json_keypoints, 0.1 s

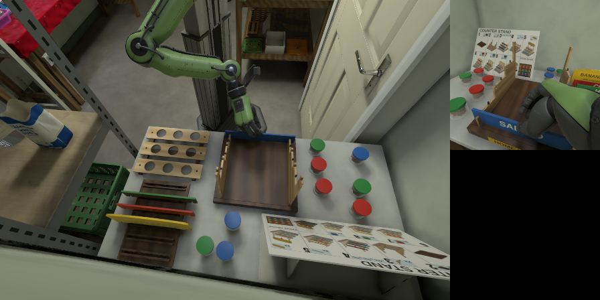R 402 -391 100, 47 19 -86, 44 -90 4, 15, tips 15 32 125, 24 62 125, 6 61 126, -10 40 66. Base. Camera 600 -829 741, -33 40 -85, 82 56 -6
{"arm": {"points": [345.8, -413.0, 203.3, 394.6, -375.1, 99.1, 409.8, -406.2, 100.6], "thumb": [15.4, 31.8, 124.7], "index": [24.1, 61.6, 125.4], "middle": [6.3, 61.4, 125.6], "ring": [-9.7, 40.1, 65.6]}, "base": [0.0, 0.0, 0.000]}

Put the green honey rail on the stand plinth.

{"arm": {"points": [338.5, -419.6, 220.6, 380.9, -393.6, 110.1, 395.7, -424.6, 113.8], "thumb": [15.8, 31.2, 123.9], "index": [24.0, 61.6, 125.4], "middle": [6.2, 61.3, 125.6], "ring": [-9.7, 40.7, 65.8]}}
